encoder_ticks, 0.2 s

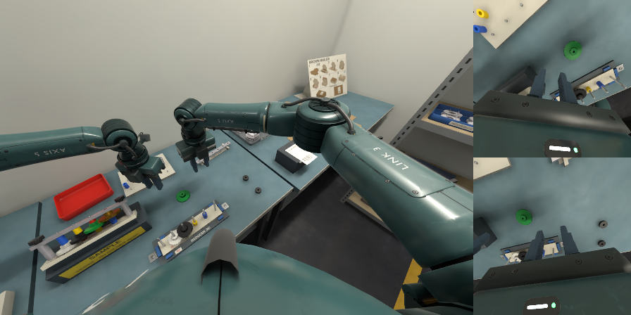R joints 89 -5 -98 62 -90 80 -145, 499 93 136, 5 3 -100, 54 -84 0, 33. L joints 94 55 -107 110 -94 75 -138, 437 242 120, 4 -1 -100, -22 -98 0, 26. Torso joints 436. Base. Camera 111 -6 547, 71 -5 -70, -7 -100 0
3056,1986,937,2754,1027,2962,401,33,3117,2670,832,3294,979,2896,483,26,436,0,0,2048

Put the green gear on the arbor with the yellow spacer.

3033,1895,928,2686,1014,2944,392,33,3115,2705,840,3213,998,2909,456,26,436,0,0,2048
